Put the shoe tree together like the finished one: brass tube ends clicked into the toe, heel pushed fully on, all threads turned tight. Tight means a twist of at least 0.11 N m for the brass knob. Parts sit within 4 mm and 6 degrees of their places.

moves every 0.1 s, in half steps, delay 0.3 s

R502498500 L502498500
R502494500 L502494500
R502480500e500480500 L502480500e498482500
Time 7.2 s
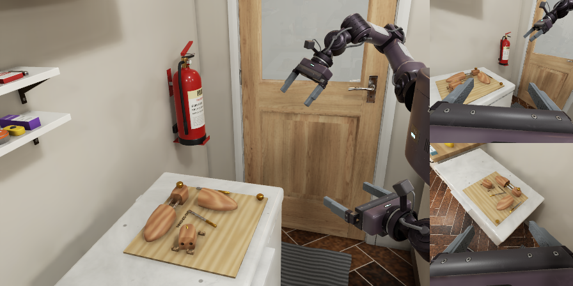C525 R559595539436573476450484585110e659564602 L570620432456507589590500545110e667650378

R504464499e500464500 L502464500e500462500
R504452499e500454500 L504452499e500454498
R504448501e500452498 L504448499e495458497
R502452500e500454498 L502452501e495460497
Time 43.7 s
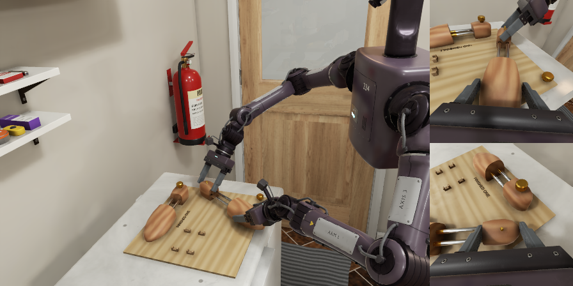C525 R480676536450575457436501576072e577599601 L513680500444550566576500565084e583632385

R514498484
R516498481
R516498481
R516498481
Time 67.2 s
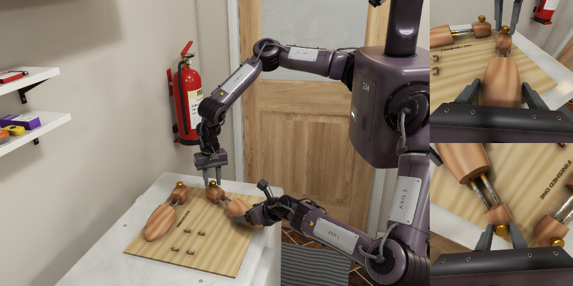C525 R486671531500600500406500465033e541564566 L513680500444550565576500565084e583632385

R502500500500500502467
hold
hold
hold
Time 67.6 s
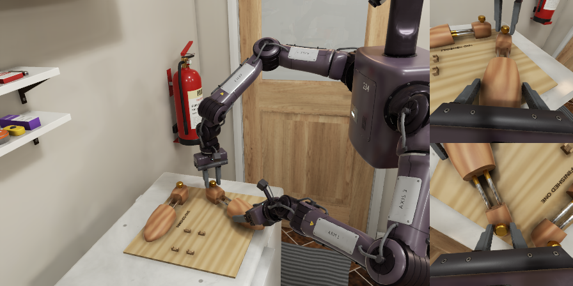C525 R486671531500600500408500462033e541563566 L513680500444550565576500565084e583632385

hold
hold
R502498501500508500500
R502498500500544500500
R502498500500582500500
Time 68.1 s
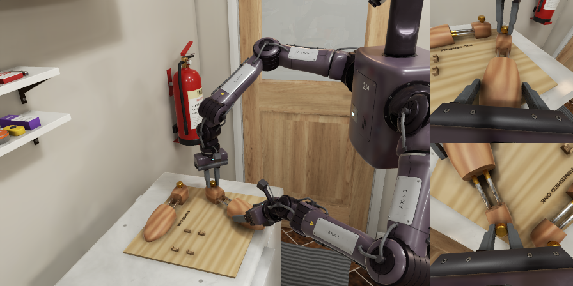C525 R486671531499600500408500462024e541563566 L513680500444550565576500565084e583632385

R502498500500598500500
R502498500500600500500
R504498499500600500500
R504498499498602500500
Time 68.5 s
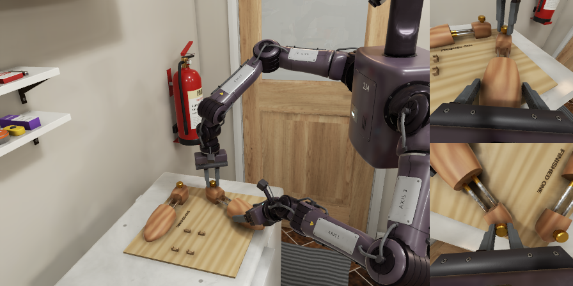C525 R486671531500600500400500494023e542565567 L513680500444550565576500565084e583632385

R504498499498602500500
R502498500500600500500
R501498498500600500500
R501498498500600500500
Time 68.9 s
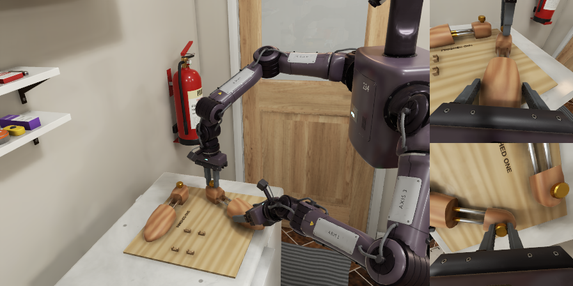C525 R486671531500600500425500566023e542571570 L513680500444550565576500565084e583632385

R504498499498600500500e498506500
R504498499499602502500
R502498500500602500500e496498493
R502498500500600498500
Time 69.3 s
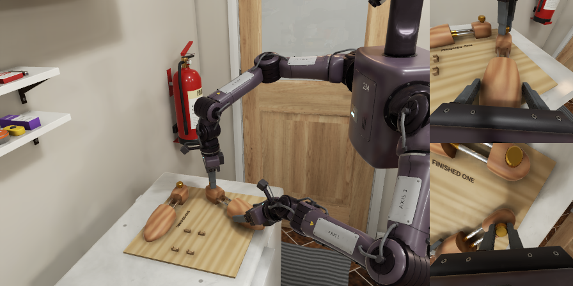C525 R486671531500600500492500600023e543576571 L513680500444550565576500565084e583632385

R501498498500600500500e496504493
R504498499500602502500e497504497
R504498499500602502500e499500496
R502498500498600500500e497500495
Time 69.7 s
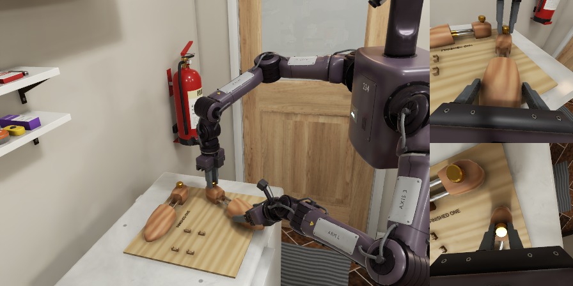C525 R486671531500600500564500577023e543576571 L513680500443550565576500565084e583632385

R502498500498600500500e497500495
R502498500500602500500e496504493
R502498500500602500500e496504493
R502498500500600500500e496504493
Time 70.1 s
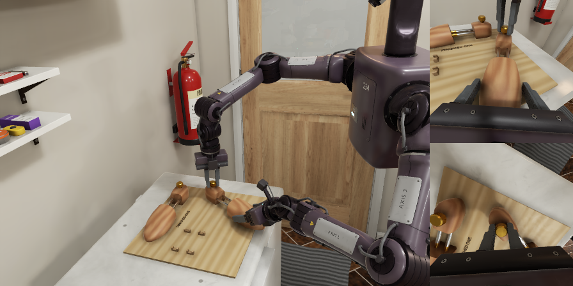C525 R486671531499600500600501510023e543576572 L513680500444550565576500565084e583631385

R502498500500600502500e496496493
R502498501500602502500
R502498501498602500500e495498495
R502498501498600500500
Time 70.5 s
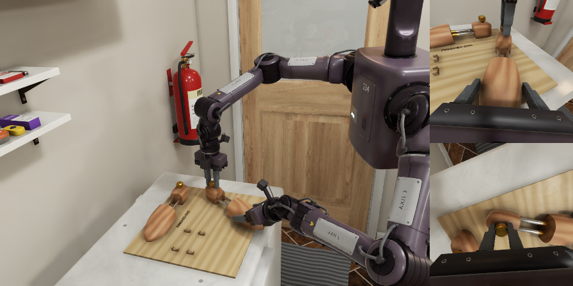C525 R486671531500600500571501430023e543576571 L513680500443550565576500565084e583632384

R502498500500600500500
R504500499500594500500e499518496
R504498499500558500500
R504498499500520500500
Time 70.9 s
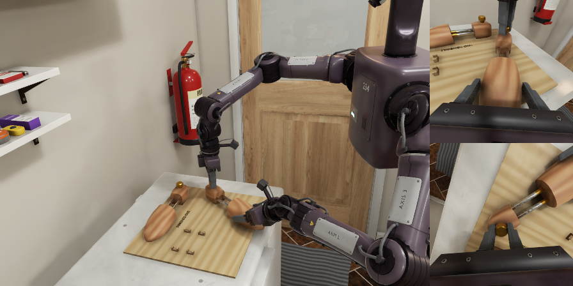C525 R486671531499600500511500401023e543577571 L513680500443550565576500565084e583632385

hold
hold
R502498500500500500510
hold
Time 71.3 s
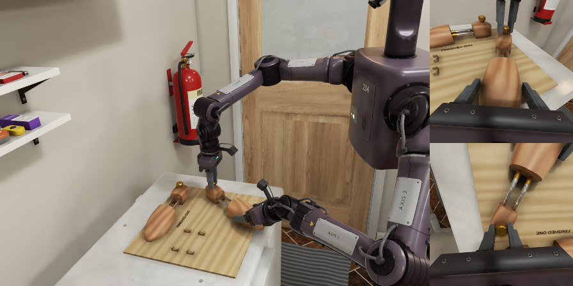C525 R486671531500600501466501406023e543579572 L513680500444550565576500565084e583632384

hold
hold
R502498500500492500500
R502498500500456500500
R502498500500418500500
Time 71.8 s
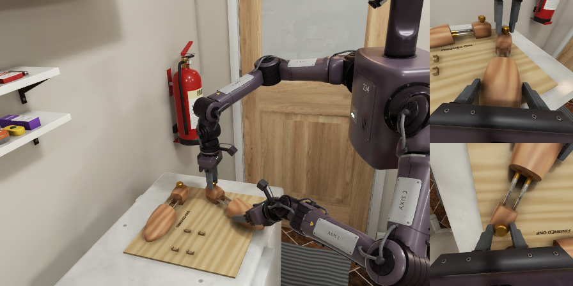C525 R486671531500600501466501406033e543579571 L513680500444550565576500565084e583632385

R504498499500402500500e496480491
R504500499500398500500
R502498500500398500500
R504500499500398500500e495480489
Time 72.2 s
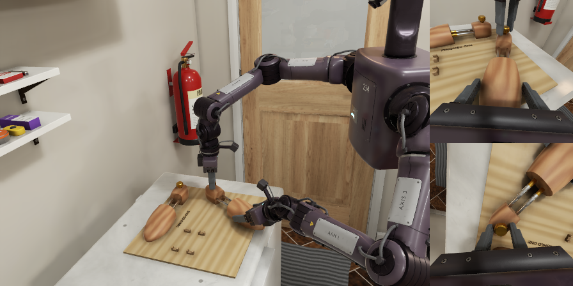C525 R486671531500600500508500400033e543577571 L513680500444550565576500565084e583632385

R502498500500398502500
R502498501500398502500
R502498500500398500500e494478485
R502498500502398500500
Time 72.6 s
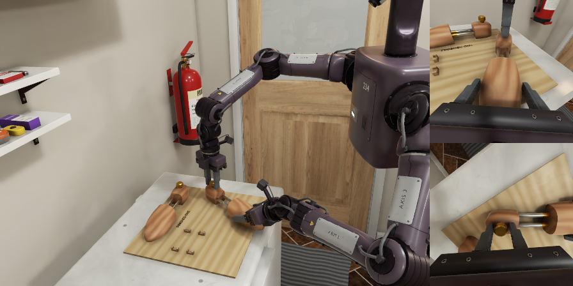C525 R486672531499600500576501436033e542572570 L513680500444550565576500565084e583631385

R502498500502398500500
R504498499500400500500e498492492
R502498500500400500500e500504500
R502498501500398500500
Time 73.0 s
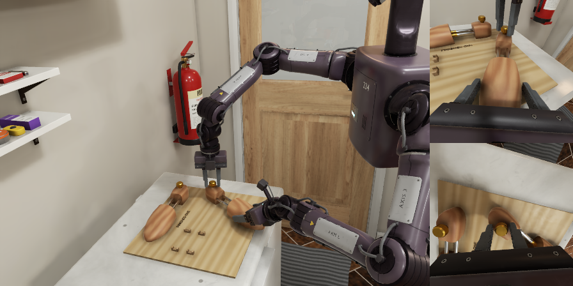C525 R486671531499600500600501509033e542567568 L513680500444550565576500565084e583631385

R502498501500398500500e496502493
R504498499500398500500e497508495
R504500501500398500500
R502498500500398500500e499500496
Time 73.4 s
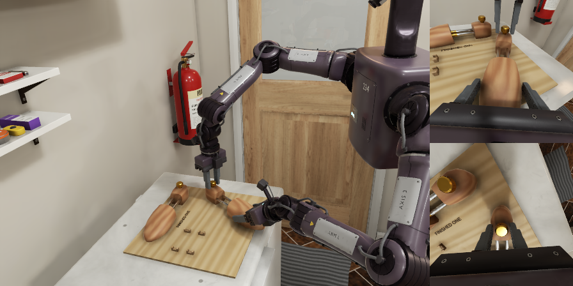C525 R486671531500600500557501582033e542566567 L513680500444550565576500565084e583631385

R502496500500398500500e497512495
R502498501500398500500
R502500500500398502500e496504493
R504500499500398502500
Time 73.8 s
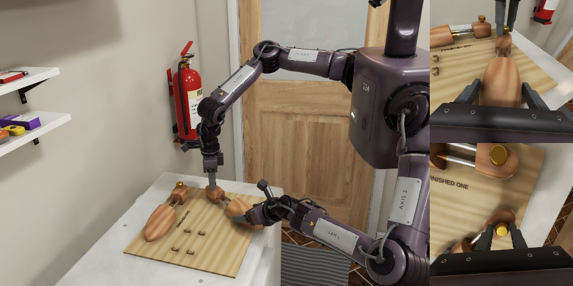C525 R486671531500600499492501600033e542565567 L513680500444550565576500565084e583632385

R504500501500400500500e499500494
R502496500500400500500e496508493
R502496500500398500500e496506493
R502498501500398500500e496506491
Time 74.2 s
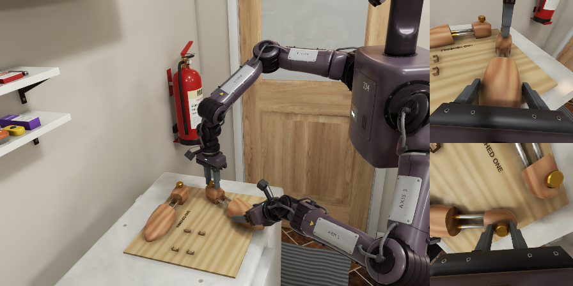C525 R486672531500600500418500557033e542565567 L513680500444550565576500565084e583632385

R504500499502398500500
R502498500500404500500
R502498500500442500500
R502498501500482500500
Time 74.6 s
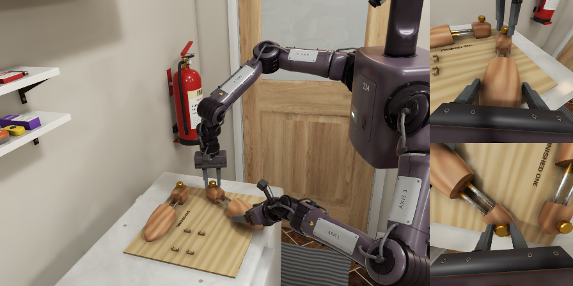C525 R486671531500600500402500482033e541565566 L513680500444550565576500565084e583632385

hold
hold
R502498500500500502467
hold
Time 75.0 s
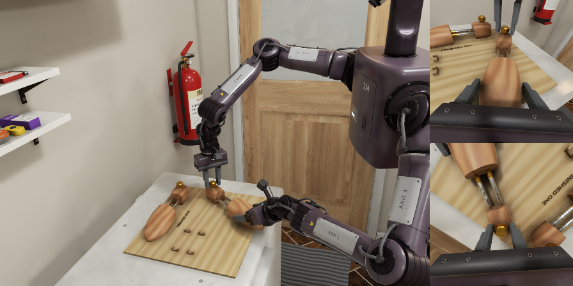C525 R486671531500600500410500457033e541563565 L513680500444550565576500565084e583632385

R502498500500500500500
hold
hold
hold
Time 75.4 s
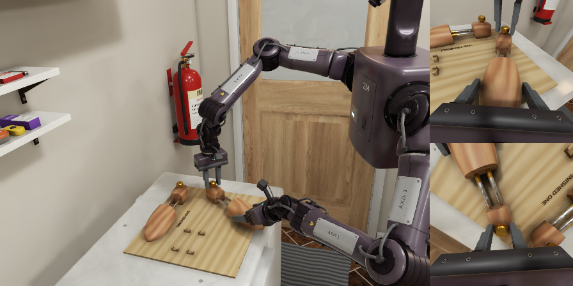C525 R486671531500600500410500457027e541563566 L513680500444550565576500565084e583632385

R502500500500524500500
R502500500500566500500
R504500499500592500500
R504500499500600500500
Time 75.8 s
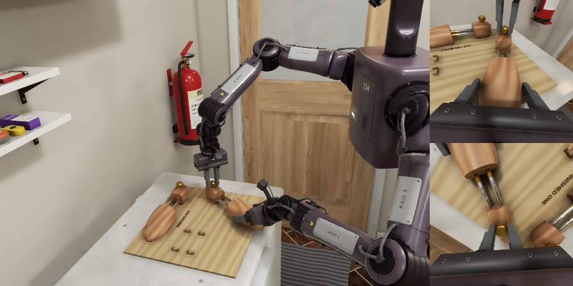C525 R486671531500600500407500464024e541564566 L513680500444550565576500565084e583632385

R502500500498602500500
R502500500498602500500
R504500499500602500500
R504500499500602500500
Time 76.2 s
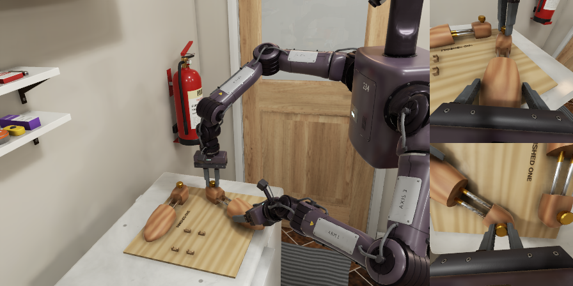C525 R486671531500600500407500537024e542569569 L513680500444550565576500565084e583632385

R502500500498602500500
R502500500498602500500
R502500500500602500500e501516498
R501500498500600500500e499502496
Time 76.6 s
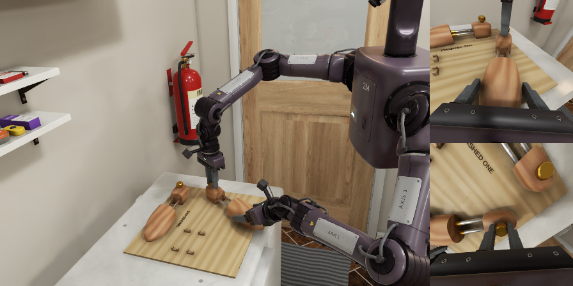C525 R486671531500600500452500587024e542573570 L513680500444550565576500565084e583632385

R501500498500602502500 Le498504500
R503500497500602502500e499500496
R502500500498602500500
R502500500498602500500e497506497
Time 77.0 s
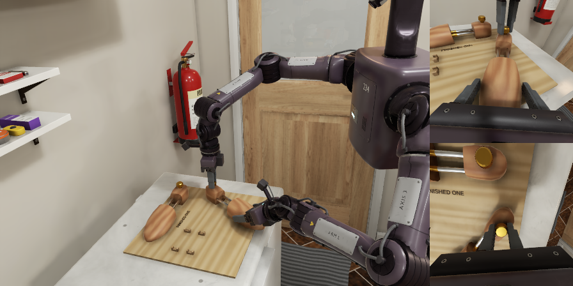C525 R486671531500600500537500593024e543576571 L513680500444550565576500565084e583632384

R502500500500602500500e499502494
R502500500500602500500e497498495 Le497500503
R502500500500602502500
R502500500500600502500e499498494
